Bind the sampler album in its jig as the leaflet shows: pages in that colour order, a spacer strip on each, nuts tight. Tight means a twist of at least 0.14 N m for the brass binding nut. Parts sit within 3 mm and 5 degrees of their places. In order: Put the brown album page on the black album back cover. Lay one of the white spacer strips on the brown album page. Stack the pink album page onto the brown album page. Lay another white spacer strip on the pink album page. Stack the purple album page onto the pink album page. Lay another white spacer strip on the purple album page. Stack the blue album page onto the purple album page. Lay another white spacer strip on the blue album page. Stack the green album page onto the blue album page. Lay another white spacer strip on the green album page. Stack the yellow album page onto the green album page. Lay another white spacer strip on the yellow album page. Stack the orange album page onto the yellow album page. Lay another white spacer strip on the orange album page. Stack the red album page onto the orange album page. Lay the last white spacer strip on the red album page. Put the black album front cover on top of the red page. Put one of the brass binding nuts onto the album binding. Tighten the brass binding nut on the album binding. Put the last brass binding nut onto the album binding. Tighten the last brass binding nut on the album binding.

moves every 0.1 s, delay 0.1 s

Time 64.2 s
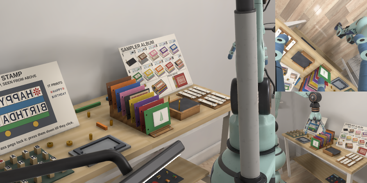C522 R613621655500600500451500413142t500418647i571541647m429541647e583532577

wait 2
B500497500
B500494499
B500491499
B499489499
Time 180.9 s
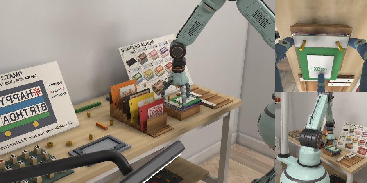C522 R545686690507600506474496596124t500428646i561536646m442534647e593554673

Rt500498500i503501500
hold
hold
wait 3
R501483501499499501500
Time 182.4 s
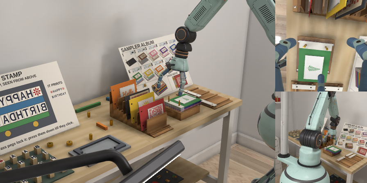C522 R537671687477595481462509592109t500439647i555532647m445532647e605546676

R488497497489495514500i491495500m510494500
R487497496489495514500t500502500i490494500m510494500
R487497496488495514500t500505500i490494500m510494500
R487497496488495514500t500508500i490494500m510494500
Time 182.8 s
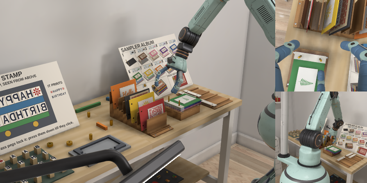C522 R531669685460584463453516587089t500443647i543525647m457525647e604549681

R486497497489494515500t500509500i490494500m510494500
R486497496489494515500t500509500i490494500m511494500
R486497496489495514500t500511500i489494500m511494500
R487497496489495514500t500512500i489494500m511494500
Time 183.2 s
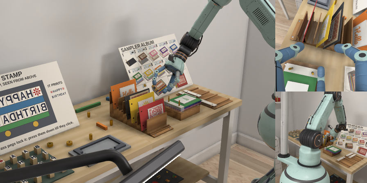C522 R524667683448567447442518580062t500455647i532518647m469518647e600555688

R487498497489495514500t500512500i489494500m511494500
R488498497490496513500t500512500i489493500m511494500
R490498497491496511500t500512500i490494500m507496500
R493499497493497508500t500512500i495497500m505497500
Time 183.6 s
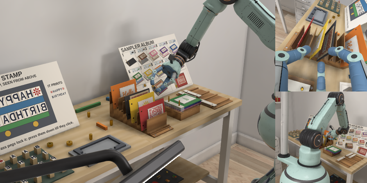C522 R519665681441547434433518573033t500471647i519511647m481511647e595563694

R496500499496499504500t500512500i496498500m504498500
R499500499t500507497i489494495m512493495
R500500500500500501500t500504500i499499500m502499500
R500500500t500507497i491495495m509495495
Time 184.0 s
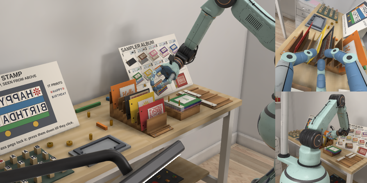C522 R518665681440542432432517571013t500482645i511507645m489506645e593565695

Rt500514494i485491490m515491490
R499501499t500499501i504502501m496502501
R496508493
R492515488
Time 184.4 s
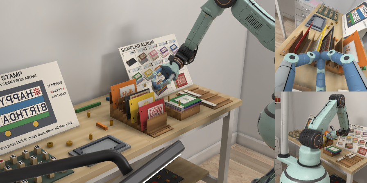C522 R517667680440542432432517571011t500485645i511506644m489506644e592566695

R491516488i504503502m496503502
R493512491
R497507495
hold
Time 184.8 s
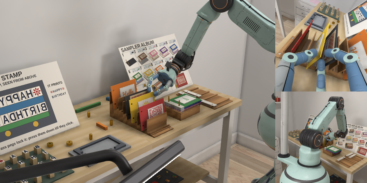C522 R514672676440542432432517571019t500482646i515509646m485508646e589570694

hold
R500500500t500505500i496498500m504498500
hold
Rt500505500i496498500m504498500
Rt500505500i496498500m504498500
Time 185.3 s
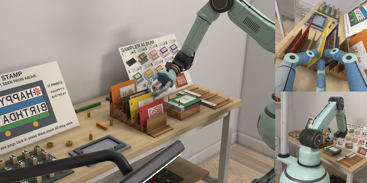C522 R514672676440542432432517571011t500487647i512507646m489507646e589570694

Rt500505500i496498500m504498500
Rt500499500i496497500m504497500
Rt500499499i496497500m504497500
Ri496497500m504497500
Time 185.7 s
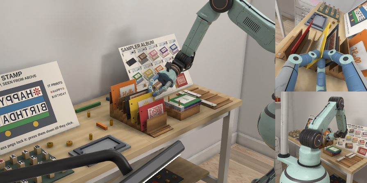C522 R514672676440542432432517571004t500488647i508505647m492505647e589570694

Rt500506497i494497496m506497496
Rt500517492i481490486m519490486
Rt500526484i471484473m529484473
Rt500528481i468482469m532482469
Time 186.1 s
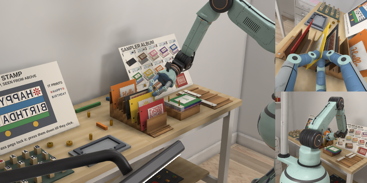C522 R514672675440542432432517571000t500491645i505503645m495503645e589570694

Ri469482470
Rt500526482
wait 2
R503490506
R507478512
R513468519
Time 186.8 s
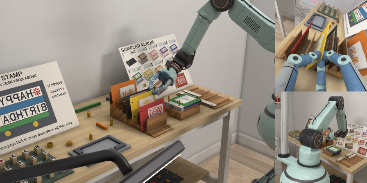C522 R515668678440542432432517571000t500491645i505503645m495503645e591567694

R519463525
R526469531
R532479535
R536490537
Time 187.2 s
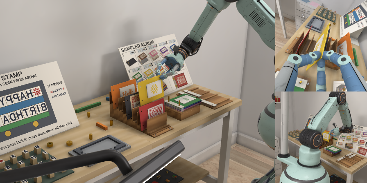C522 R526654691439542433432517572000t500491645i505503645m495503645e602558697

R537497537499499499500
R534502533495500495500
R530504528491500491500
R522506520489500488500
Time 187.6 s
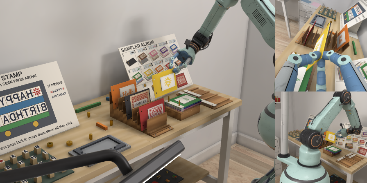C522 R543654707443541429435530570000t500491645i505503645m495503645e609559705

R513507512488501487500
R509507508487501486500
R507507506487501486500
R506507505487501486500
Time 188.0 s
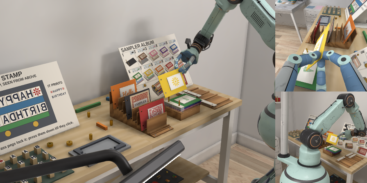C522 R547657710450538422445556562000t500491645i505503645m495503645e608565711

R506508504487501487500
R506509504487501487500
R507509504487500486500
R506510505488501486500
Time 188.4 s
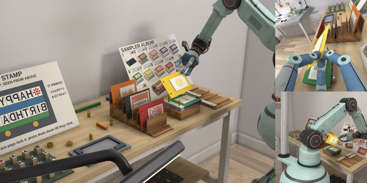C522 R550660711456533416458575551000t500491645i505503645m495503645e607573716

R506511505488501487500
R506511504487501487500
R506512504487501486500
R507514504487501486500
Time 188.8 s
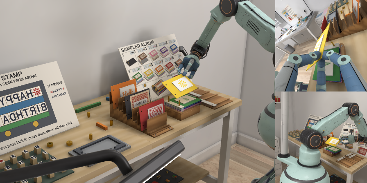C522 R553665713461525411476590536000t500491645i505503645m495503645e605582721

R507514504487501487500
R506514504487501487500
R506514504488501486500
R506513504489501488500
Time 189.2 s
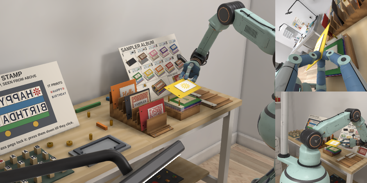C522 R556671715464515408496598517000t500491645i505503645m495503645e605593725

R505510503490501490500
R503507502493501493500
R502504501497501496500
R501502500499500498500
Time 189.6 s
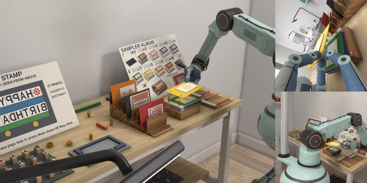C522 R557674716464509407508599507000t500491645i505503645m495503645e605599727

hold
hold
hold
R498503498
R495506496
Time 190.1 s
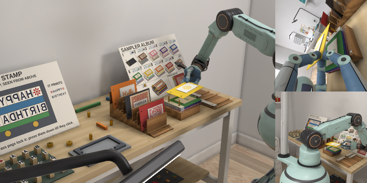C522 R557675715464509407508599507000t500491645i505503645m495503645e604599727

R495507496
R497507497
R498506499
R499506500
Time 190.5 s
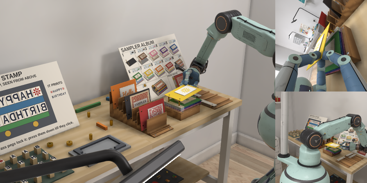C522 R555678714464509407508599507000t500491645i505503645m495503645e603602727

R500507500
R500507499
R500504500
R500501500
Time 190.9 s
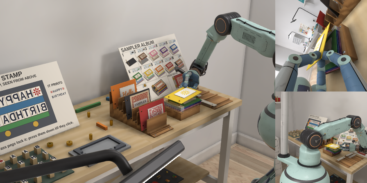C522 R555680714464509407508599507000t500491645i505503645m495503645e603604727

R500500500
hold
R500501500
R500506500501500499500
R500510499502500497500t500520487i475486479m524486479
R500508499t500507496i491495494m509495494
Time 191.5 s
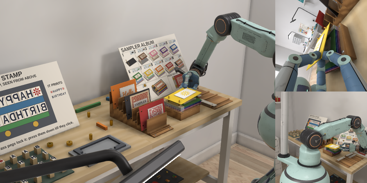C522 R555683714464511407510599508000t500491645i505503645m495503645e603605728

Rt500499500i501500500m499500500
Rt500497500i503501500m498501500
Rt500496500i504502500m496502500
Rt500492500i507504500m492504500
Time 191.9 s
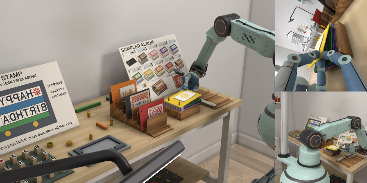C522 R555684714465512407511599508003t500488646i508505646m493504646e603605728

Rt500492501i507504501m492504501
Rt500497501
hold
hold
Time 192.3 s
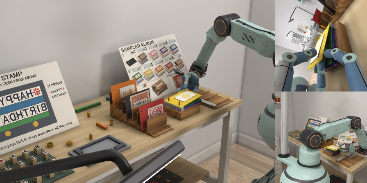C522 R555684714465512407511599508019t500482647i515509646m485509646e603605728

hold
hold
R502500506
R505499513t500494500i506503500m494503500
R507496517503499500500t500482500i516509500m484509500
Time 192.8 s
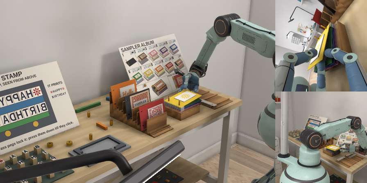C522 R556684716465512407511599508019t500482647i515509647m485509647e604606729

R509492519506498500500t500472500i525514500m475514500
R509488518511496499500t500466500i531518500m469518500
R509486515515494499500t500464500i533519500m467519500
R508489513517493499500t500472499i526515499m474515499
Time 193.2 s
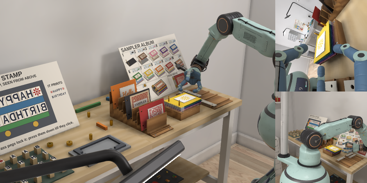C522 R561679724470527408511596524097t500442648i548528648m452528648e607599729

R506495511518493498500t500483499i515509499
R505499511518493498500
R505502511518493499500t500498500
R506503510517493499500
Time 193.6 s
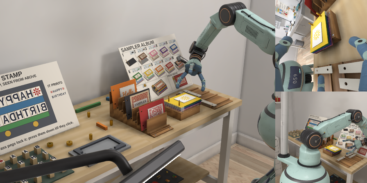C522 R563679730480551416509586550131t500425647i563536647m437537646e607589725

R505503509517493498500t500501500
R504504509518493498500
R505504509518493498500
R505503510518493498500
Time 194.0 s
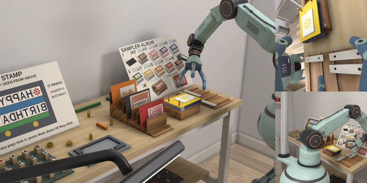C522 R566681734489569429505572569131t500426647i563537647m436537646e606580720

R505504510518493499500
R505504509518493499500
R505504509518493498500
R506504509518493498500
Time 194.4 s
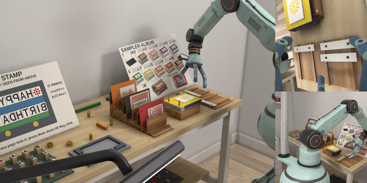C522 R569684739498588452497548588131t500426647i563537647m436537646e606571714

R506504509518493498500
R505504509517493498500
R505504509517493499500
R505505508518493499500
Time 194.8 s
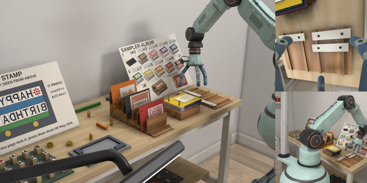C522 R571686743503596473489527596131t500426647i563537647m436537646e606564708

R506505508518494498500
R505504508516494498500
R504503507513495499500
R503503504509496499500
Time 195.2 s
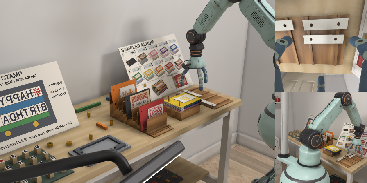C522 R573688748506600498480503598131t500426647i563537647m436537646e606560703

R501501502506498500500
R500500501503499500500
hold
R501501500
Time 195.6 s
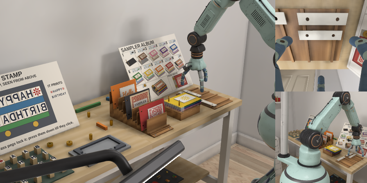C522 R574688749506600506477496597131t500426647i563537647m436537646e606559702

hold
hold
hold
R501512500
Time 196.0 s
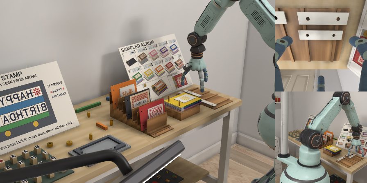C522 R574689749507600506477496597131t500426647i563537647m436537646e606559702

R501522500
R500520500
R500514500t500505500i496498500m505497500
R500507499
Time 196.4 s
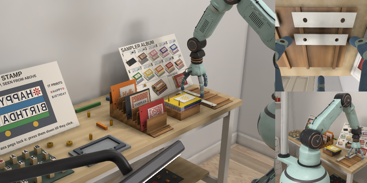C522 R574697749507600506477496597126t500429647i561536647m439535646e603564705

R499502499t500504500i496498500m505497500
R499501499t500503500i501500500
Rt500503500
Rt500504500i501499500
Rt500502501i496497501m505497501
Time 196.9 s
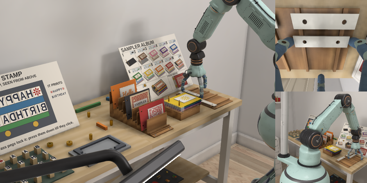C522 R574697748507600505477496597121t500431646i561536647m442533646e603564705

R500499501t500503501i494496501m506497501
R500495500m506497501
R500487499m504498500
R497472497t500504500i496496500
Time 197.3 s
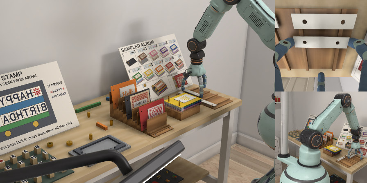C522 R574695748507600506477496597114t500432647i558535647m448530647e604563704

R493461493m502499500
R489460484
R486466474t500502500i498496500m499500500
R483479465
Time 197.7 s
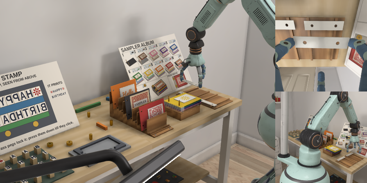C522 R570678741506600506477495597113t500433646i558535646m450529647e608552694

R481491459499500500500i499497501m498501500
R480497457t500502501
R481498457
R481498455t500501500
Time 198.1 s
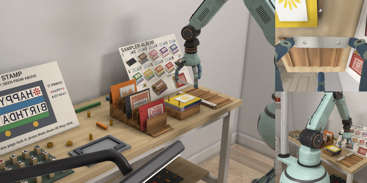C522 R561675723507600506477496597115t500432647i559534647m448530647e606549685

R481499456i498498500m499501500
R481499457
R481499458
R482499461
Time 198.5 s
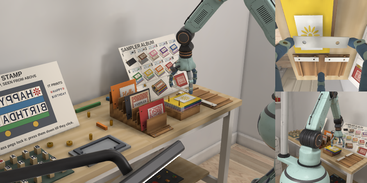C522 R552675701507600506477496597116t500431646i559534646m447531647e602548676

R485499466
R490499477
R495499488
R498500495
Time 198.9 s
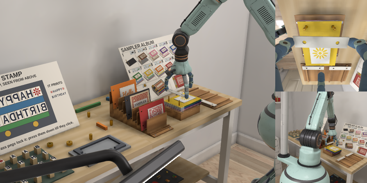C522 R548674693507600506477496597116t500431646i559534646m447531647e600548672

hold
hold
hold
R497504498500499500500
R494507495500498499500
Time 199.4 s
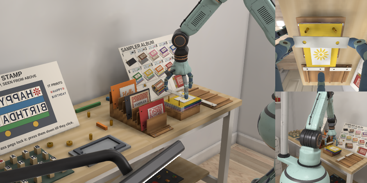C522 R547675692506600506476496597116t500432646i559534646m447531647e600548672

R493508494
R495507495
R498505497
R499504499
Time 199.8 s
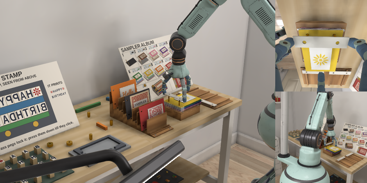C522 R545678690507600506475496597116t500432646i559534646m447531647e597550672

R499504500
R499504500
R500503500
hold
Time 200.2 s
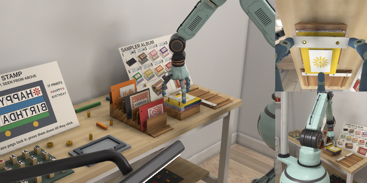C522 R545680690507600506475496597116t500431646i559534646m447531647e596551672

hold
R500501500500499500500
R501502500
R501504500
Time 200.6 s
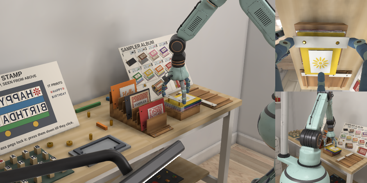C522 R545680690507600506474496597116t500431646i559534646m447531647e596551672

R500506500
R500509500
R500511500t500501500i499499500
R500508500
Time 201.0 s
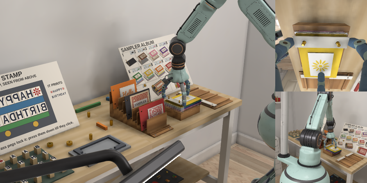C522 R545684690507600506474496597116t500431646i559534646m447531647e594553673

Rt500499500i501500500m499501500
Rt500497500i503502500m497502500
Rt500494500i505503500m495503500
Ri506503500m491505500
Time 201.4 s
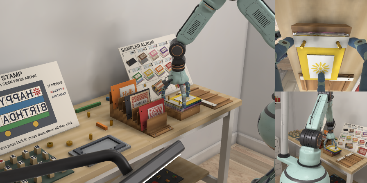C522 R545685690507600506474496597122t500428646i562536646m445532647e593554673

Rt500498500i502501500
Rm495503499
hold
hold
Rm499500500
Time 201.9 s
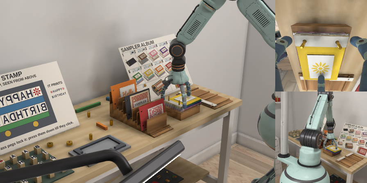C522 R545685690507600506474496597132t500426646i564537646m436537647e593554673

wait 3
R500483502499500501500
R499468504498499502500
R492469506494498507500
R483478507490496511500t500507501i494496501m505497500
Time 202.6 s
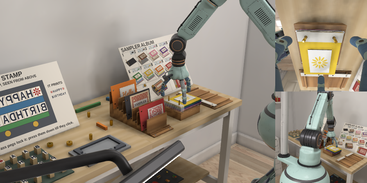C522 R544676691504600503473498596132t500426646i564537646m436537647e600548673

R478485508489495513500t500513501i489493501m510494500
R477490508489495514500i489493500m510494500
R477492507489495514500t500507500i490494500m510494500
R477493507489495515500t500504500i490495500m510494500
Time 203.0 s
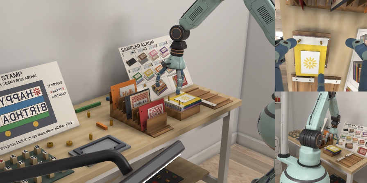C522 R533669694482597484465509593105t500439647i552530647m447530647e602548678

R477493507489495515500t500504500i490494500m510494500
R477493508489495514500t500506500i490494500m510494500
R477494507489495514500t500508500i490494500m510494500
R476494507489495515500t500509500i490494500m510494500
